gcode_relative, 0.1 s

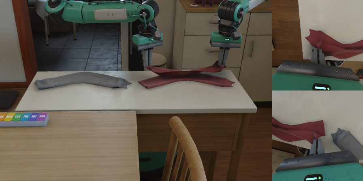R 514 20 881, -1 1 -100, 47 -88 -2, 4. L 508 321 879, 0 -1 -100, -13 -99 1, 4. Base. Camera 1650 -73 1377, -88 4 -48, 4 100 1

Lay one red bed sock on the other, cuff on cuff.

T1 G91 G1 X6.6 Y0.0 Z-12.4 A0.0 B0.0 C0.0 S3.2
T2 G91 G1 X6.9 Y0.4 Z-12.2 A0.0 B0.0 C0.0 S5.3
